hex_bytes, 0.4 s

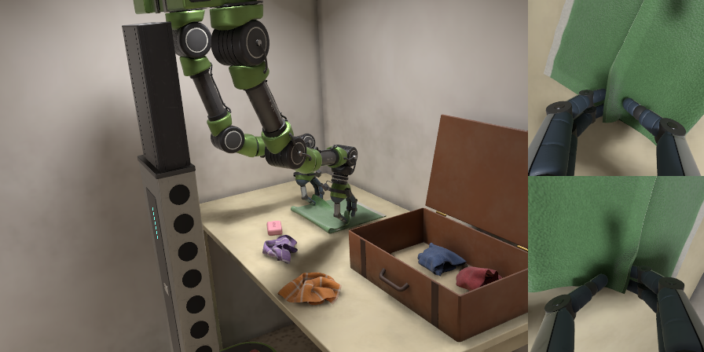R 240 777 1814, 21 95 22, 67 -31 68, 21, tips 0 -20 145, 12 18 146, -12 18 146. L 140 778 2008, 34 94 1, -65 24 -72, 19, tips 0 18 145, 12 -20 146, -12 -16 146. Base. Camera 815, -3 31 95, 100 9 0

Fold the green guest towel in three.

7E486F7F0800800800A668007FE7FF80081180080081580382F7957EC800800800A648008258008007F97FF8007CE800800800800
